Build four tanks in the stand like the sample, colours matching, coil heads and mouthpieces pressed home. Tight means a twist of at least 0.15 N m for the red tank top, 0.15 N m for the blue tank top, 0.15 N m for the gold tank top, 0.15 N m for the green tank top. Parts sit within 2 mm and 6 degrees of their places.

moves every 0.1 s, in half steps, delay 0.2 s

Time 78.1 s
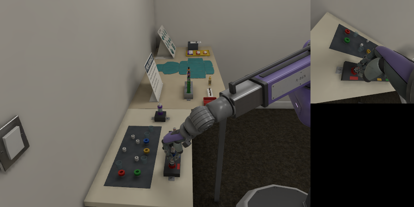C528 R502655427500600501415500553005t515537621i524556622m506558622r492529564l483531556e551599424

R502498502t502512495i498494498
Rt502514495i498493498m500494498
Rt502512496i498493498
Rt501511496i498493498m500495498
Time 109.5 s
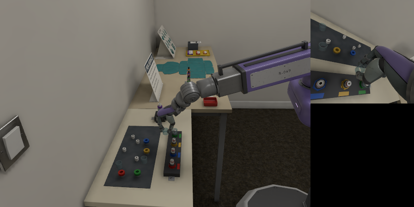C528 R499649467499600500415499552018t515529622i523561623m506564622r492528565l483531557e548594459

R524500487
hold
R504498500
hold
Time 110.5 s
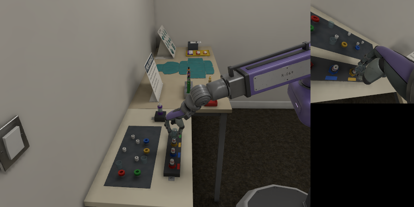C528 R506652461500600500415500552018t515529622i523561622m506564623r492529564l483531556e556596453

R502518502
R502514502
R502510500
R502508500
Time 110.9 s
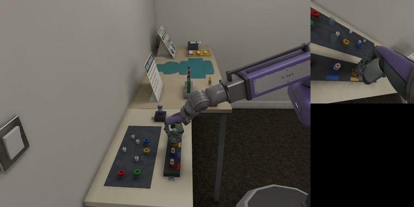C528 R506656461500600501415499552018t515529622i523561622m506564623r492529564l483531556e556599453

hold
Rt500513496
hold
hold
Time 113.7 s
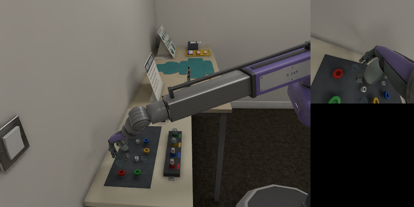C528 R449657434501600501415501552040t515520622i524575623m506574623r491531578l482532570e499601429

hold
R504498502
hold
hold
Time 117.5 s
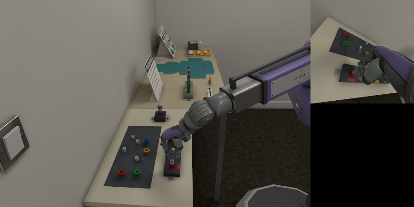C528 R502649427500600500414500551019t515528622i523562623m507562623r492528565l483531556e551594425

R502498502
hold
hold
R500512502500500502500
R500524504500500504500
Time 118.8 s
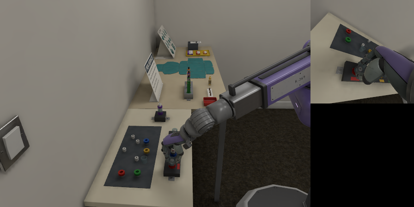C528 R502657427498600500414499551019t515528622i523562623m507562623r492528565l483531556e551601425

hold
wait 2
Rt500507498i500498499m499496498
Rt501500500i500501500m500499500r499500500
R502496502t500499500m500501500r500500501
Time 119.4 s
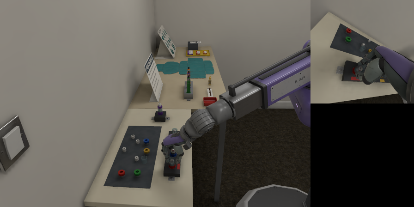C528 R502657427498600500414499551019t515528622i523562623m507562623r492528565l483531556e551601425

Rt500499500r501500500
Ri500501500m500501500r500500499
Rt500499500m500501500r500500499
R500490500t500495499i500505500m500505499r499500500
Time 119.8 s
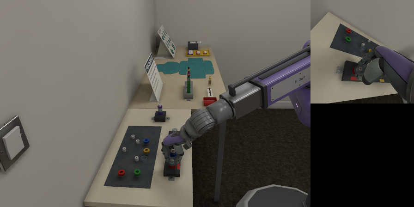C528 R502657427498600500414499551022t516526622i523564623m507564623r492528565l483531556e551601425

R500478502t500492499i500509500m500510499r500501506l500500502
R496466504500492500500t500493500i500510500m500510500l499500508
R487460509500482500500t500497500l499501511
R470468513500464500500t500500501r499502507l499501507
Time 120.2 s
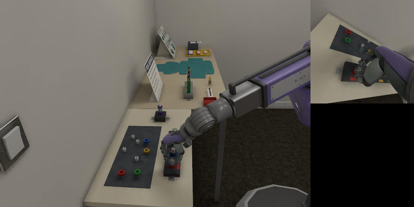C528 R502655427499600500414499551035t515521621i523571623m507571623r492529568l483531558e551600425

R458482519500444500500r499502506l500501504
R443494526500426498500l500501502
R432498531500412500500r500501503l500500504
R422498533500404500500l500500504
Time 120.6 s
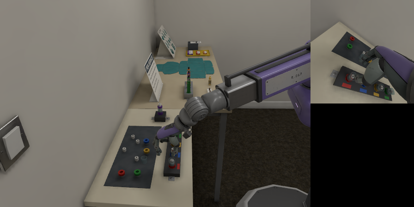C528 R495650430500600500403500525040t515519622i523575623m507575623r491531576l482532567e548595432

R424502536500406502500r500500501
R432518533500416502500
R445534526498428502500
R460538518498448500500
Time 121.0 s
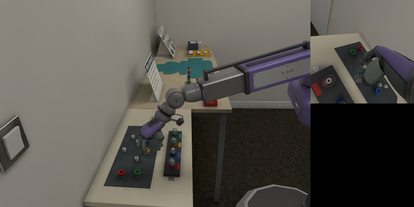C528 R481651436500600501407501463040t515520622i523575623m507575623r491531578l482532570e532595450

R475530511498468500500
R489514505500484502500
R500504502
R502498502500500500500
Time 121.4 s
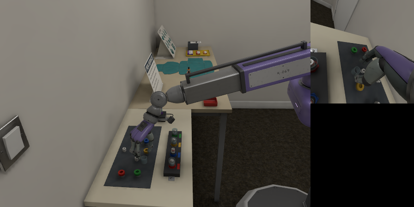C528 R473658439500600500424500435040t515520622i523575623m507575623r491531579l482532570e517602461

hold
hold
hold
R504508500t500504500i500497500m500496500
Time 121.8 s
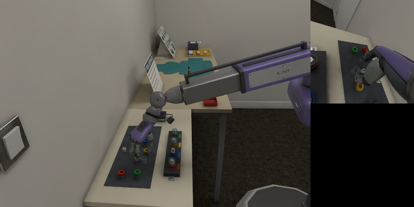C528 R473658440500600500424500435040t515520622i523575623m507575623r491531579l482532570e517602461

R504520502t500506500i500495500m500494500
R502526502m500494500
R502524502t500505500i500495500m500494500
R502518500t500505500i500496500m500494500
R502512500t499505500i500495500m500494500
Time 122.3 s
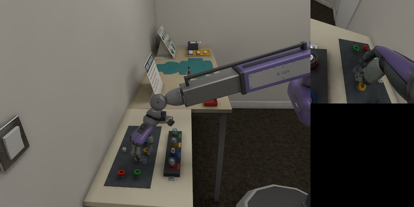C528 R473662440500600500424500435030t516525622i523571623m507569623r491531579l482532570e517606462

Rt499505500i500495500m500494500
Rt500500499i500495500m500499500
Ri500495499
Rt500506498i500498499m499495498r500500499
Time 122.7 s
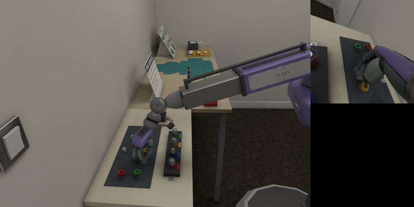C528 R473664440500600500424500435021t515529623i524565623m507564624r491531579l482532570e516607461

Rt501513497i500498500m499493498r500499497l501500498
Rt501512497m500494498r500499496l502499496
Rt501511497i499496499m500494498r500499496
Rt501511497i499495499r500499496l502499496
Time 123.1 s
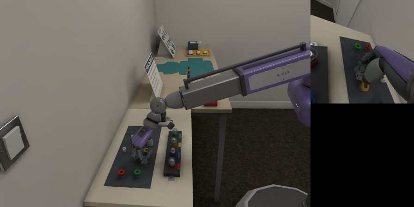C528 R473664440500600500424500435019t515529622i524564623m506563623r491531577l482532569e517608461

Rm499493497r500499496l501499496
R504492502i499495499r500499496l501499496
R506484503r500499496l501499496
R520466504t500512497r500499496l501500497
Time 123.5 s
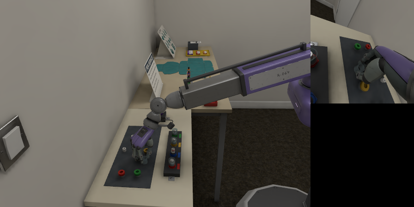C528 R473664440500600500424500435019t515530622i524564623m506563623r492530574l483530564e517608461

R542446507r500499496
R571436512r500499496l500501498
R597442517
R608458520t501513496i499494499r500500496l500501499
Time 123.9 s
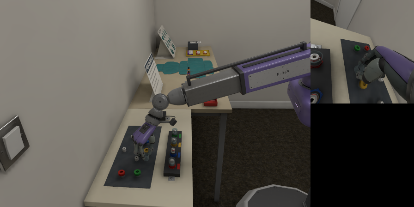C528 R477659440500600500424500435018t515530622i524564623m506562623r492529570l484530560e520603462

R606474520t501514495m500492497l500501499
R585490516t501515495i499493498r500500497
R557498510r500500497
R532498506
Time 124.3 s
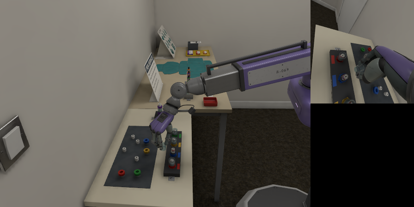C528 R496650443499600500424500435018t515530622i524564623m506562623r492528566l483531557e540595465

R514498504t500512496m500493497
Rt500510497i499495499m500494498r500501498
hold
hold
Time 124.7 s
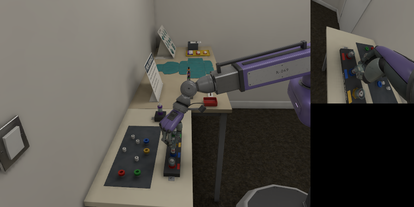C528 R504650444500600500424500435018t515530622i524564623m506563623r492528565l483531557e548594466

hold
R502510502
R502524502
R500528502
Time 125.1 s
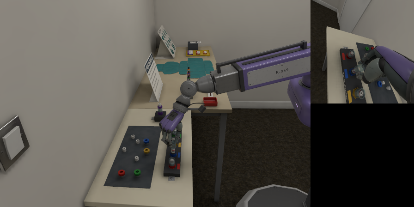C528 R504650444500600500424500435019t515530622i524564623m506563623r492529564l483531557e548595466

R500524502502500500500
R502518502
R502514502
R502510502
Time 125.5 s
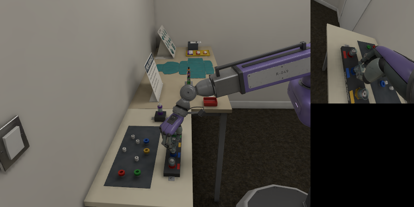C528 R504655444500600501424501435019t515530622i524564623m506563623r492529564l483531557e547598465

R502508502
hold
hold
hold
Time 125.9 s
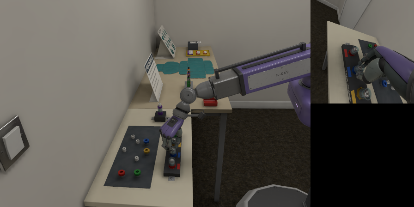C528 R504658445500600501424501435019t515530622i524564623m506563623r492529564l483531557e547601465

Rt500505499i500497500m500497499r500500499
R502496500t500501500i500501500m500501500r500499500l501500500
Rt500499500r499500500l499500500
Rr500500499l499500500
Rt500499500i500501500m500501500r500501500l500500501
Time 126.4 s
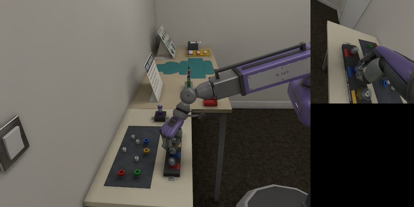C528 R504657444500600501424501435021t515529623i524565623m506564624r492528565l483531556e547600465

Rt500499500l501500500
R502490502t500495500i500505500m500505500r500500501l501500501
R500480502t500493499i500508499m500509499r500500506l500500505
R491472505498494500500t500493499i500509499m500510499r499501507l500500509
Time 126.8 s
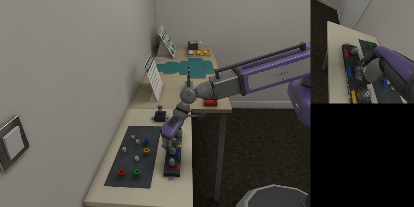C528 R504657444500600501424501435023t515527623i524566623m506565624r492529565l483531557e547600465

R481474506498486500500i500506499r499501505l500499508
R460482512500476500500i500502500r499501503l500501507
R442492516500464500500r500501503
R421498521500452500500r500501503l500502504
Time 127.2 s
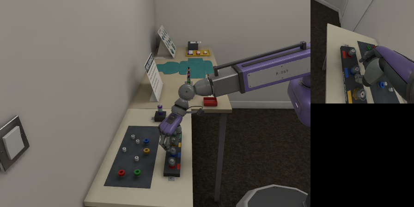C528 R502653445500600501426501432040t515520622i524575623m506575623r492530572l482531564e545597466

R409500522498444500500r500501503
R411508522498446500500l500501502
R425518520498454500500r500500502l500500502
R450524515498468500500
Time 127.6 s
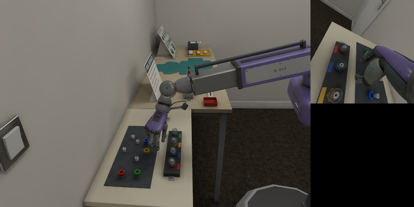C528 R486653449500600501454501411041t515520621i524575623m506576623r492531577l482532568e517598475

R469524509500480500500
R487514505
R498504502500498502500
hold
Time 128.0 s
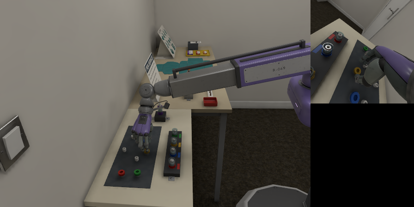C528 R476657451500600500473500404041t515520622i524575623m506576623r492531578l482532570e505602478

hold
R502496502500500500500
hold
hold
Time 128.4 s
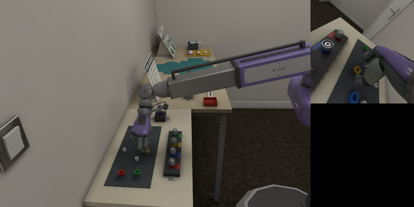C528 R476658451500600500474500403041t515520622i524575623m506576623r492531578l482532570e504603478

R502498500
hold
R502502500t500503500i500496500m500497500
R502510502t500504500i500495500m500495500
R502516502i500495500
R502518502t500503500i500495500m500495500
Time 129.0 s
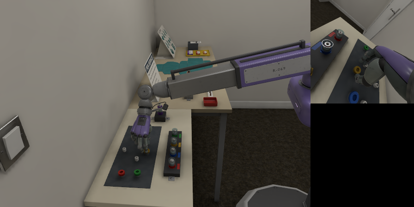C528 R476659451500600500474500403036t515522622i524572623m506574623r492531578l482532570e504603478

R502514502t500503500i500495500m500495500
R504510502t500503500i500494500m500495500
R504504500t500503500i500494499m500495500
Rt500504500i500494499m500495500
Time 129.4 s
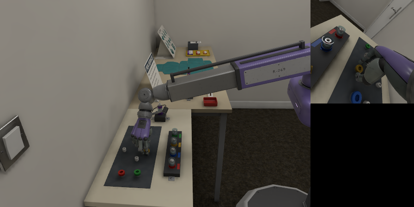C528 R476662452500600500474500403026t515525622i524566623m506567623r492531578l482532570e504606478

R502498500i500495499m500495500
Rt500499500i500502500m500495500
R502498502t501502499i499501500m500499499
Rt501509498i499498500m500498499r500499498l501500499
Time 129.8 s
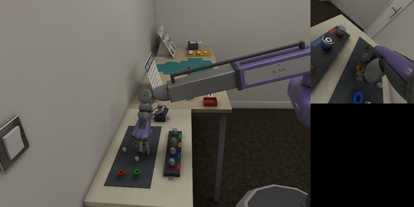C528 R476663451500600500474500403021t515526622i524562623m506563623r492531578l482532570e504607478

Rt501513497i499496499m500497498r500499496l502499496
Rt500509498
Rt500509498i499495499m500495498r500499496l502499496
R502496500r500499496l501499496
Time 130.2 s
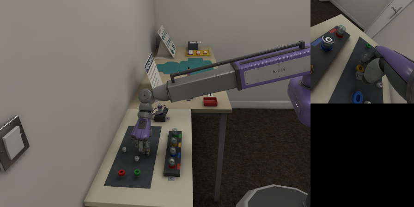C528 R476663452500600500474500403020t515528621i523563623m506563623r492530576l483531567e504607478

R504488502500498500500r500499496l501499496
R508476503500494500500r500499496l501499496
R521456508500482500500r500499496l501500497
R539438514500466500500r500499496
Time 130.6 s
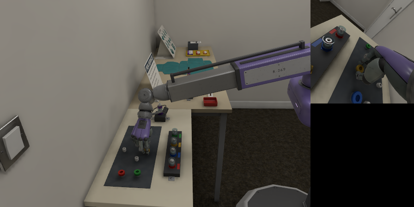C528 R476662452500600500475500403020t515528622i523563623m506563623r492529572l484530562e504606478

R560434521500446500500r500499496l500500498
R577444527500428500500t500511497m500494498r500499496l500500498
R587462532500416500500t500512496i500494498r500500496
R591480534500412498500t501514495i499493498m500493497l500501499
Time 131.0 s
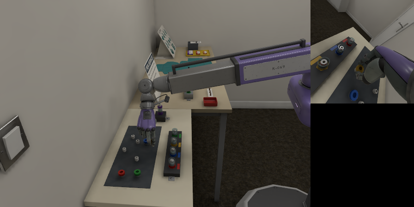C528 R486650455499600500508500400020t515528622i523563623m506563623r492528568l484530558e506595480

R585492530500420498500t501513496r500500497
R572496524500430498500m500492497r500500497
R552496518500450498500
R533498512500468498500
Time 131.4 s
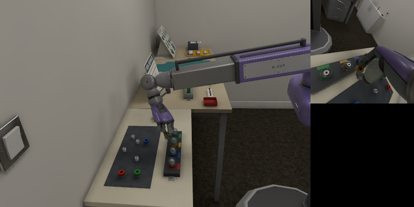C528 R502647460499600500558501419019t515529621i523563623m506563623r492528565l483531557e509593479

R517498506
R508498503500494498500t501508498i500496499m499495498r500501498
R502498502
hold
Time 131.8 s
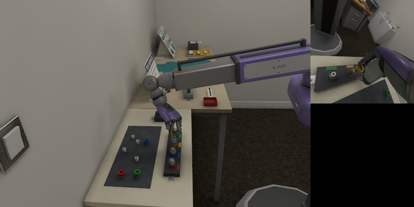C528 R507647462500600500569500428019t515528622i523563623m506563623r492528564l483531557e510593478

Rm500495498
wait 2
R504500500
R504504500
R504508502502500500500
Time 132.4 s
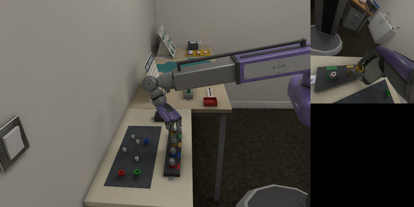C528 R506647462500600500570500428019t515528622i524563622m506563623r493529564l483531557e509594478

R502510502
R502510500
R502510500500500502500
R504510502
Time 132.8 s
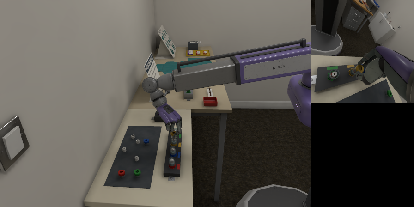C528 R507649462500600501570500428019t515528622i524563622m506563623r493529564l483531557e510595477

R504510502
R502510502
R502510500
R502506502
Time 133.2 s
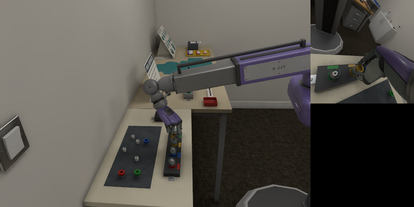C528 R507652462499600501570501428019t515528622i524563622m506563623r493529564l483531557e510597477

R502502502
hold
hold
R502500500500524500500
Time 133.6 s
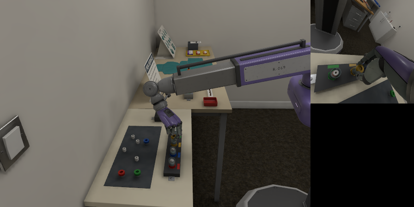C528 R507653462499600501570501428019t515528622i524563622m506563623r493529564l483531557e510598477

R502500500500552500500
R502500500498584500500t500510497i499495499
R502500500498606500500t501511497m500494498r499500499
R502500502498618500500t501513496i499494499m500493498
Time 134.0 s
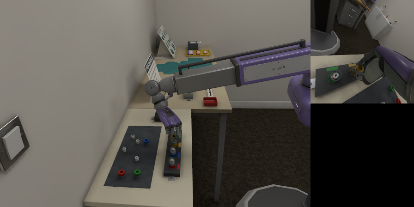C528 R507653462500600501558501418019t515528622i524563622m506563623r493529564l483531557e513598480

R500500502500618502500
R500500502500620502500i498493498m500493497
R502500502500620502500t502513496
R502502502500620502500
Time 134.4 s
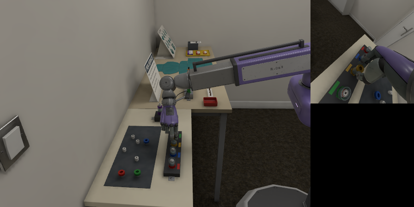C528 R507653461501600500487500401019t514529621i524563623m506563623r492529564l483531557e530598486

R502502502502618502500
R502500502502610502500
R502500502502602502500
R502500502502600502500
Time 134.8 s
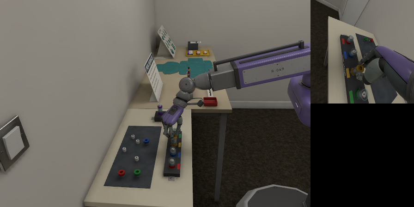C528 R506654462501600500419501441019t514529621i523563622m506563622r492529564l483531557e550597479

R502500500502600502500
R502502500502600502500
R502502500502608502500
R502500502502616500500
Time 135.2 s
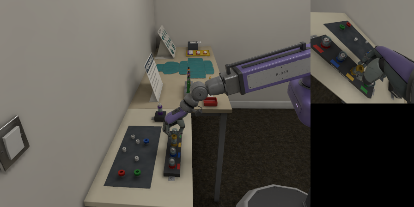C528 R506653462501600499400501506019t515529622i523563622m506563622r492529564l483531557e558597465

R502500502502620500500
R502500502502620500500
R502500502502620498500
R502500502502620498500
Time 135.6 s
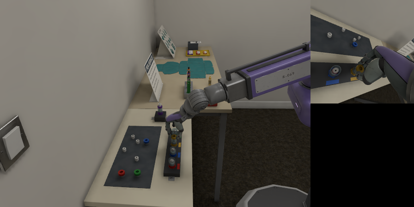C528 R507654462500600499432501573019t514529621i523563622m506563622r492529564l483531557e552597449

R502500500502620496500
R502500500500620498500
R502500500500620498500
R502500500500614498500
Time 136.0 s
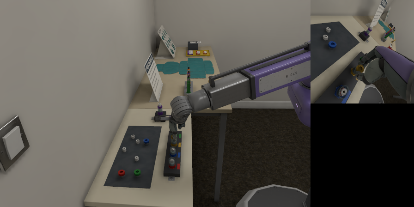C528 R507654462499600500516500599019t514529621i523563622m506563622r492529564l483531557e528598440

R502500500500594496500
R502500500498570496500
R502500500498538498500
hold
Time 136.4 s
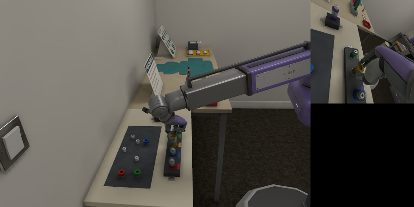C528 R507654462499600501572501569019t514529621i523563622m506563622r492529564l483531557e515599444

hold
R502498500t502512497i499494499m499494498
Rt501505498i500497499m500497499
Rt500499500i500500499m501500500r500500501l500500501
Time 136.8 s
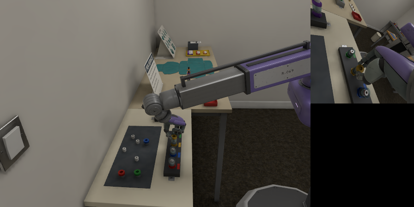C528 R507654462499600500583500556019t515529621i523563622m506563622r492529564l483531557e511599447

R502498500500496500500i500501500m500501500r500500501l501500500
R500496500500476500500m500501500r500500499l501500500
R500496500500450500500t500499500i500501500m500501500r500500499l500500499
R502496500500420500500t500498500i500502500m500502500
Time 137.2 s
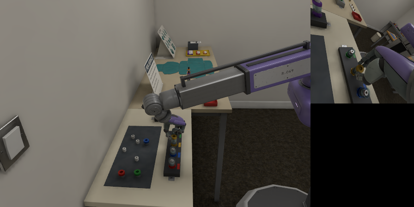C528 R507653462500600500582500557022t515527622i524564622m507564623r492529565l483531557e511599446

R502498502500398500500t500496500i500504500m500504500
R502498500500386500500t500497500l500500501
R502498502502384500500t500499500i500501500m500502500
R504496500502384502500i500501500m500503500r500500504l500500502
